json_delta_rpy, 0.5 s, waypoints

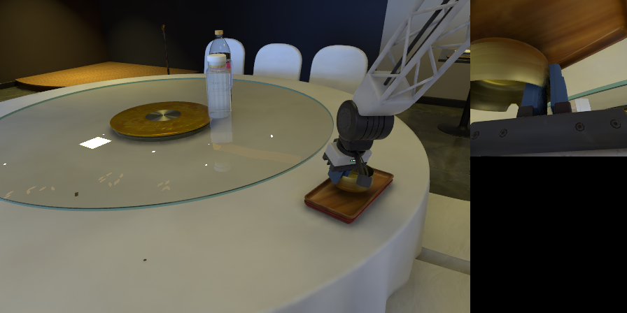R 811 57 67, 34 5 -94, -7 100 3, 8. Camera 143 469 490, 88 -18 -44, -21 -98 -3

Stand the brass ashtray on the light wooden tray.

{"arm": {"position": {"x": 0.7, "y": -0.1, "z": -16.4}, "rotation": {"roll": -0.2, "pitch": 0.1, "yaw": 0.9}, "grip": 0.00}}
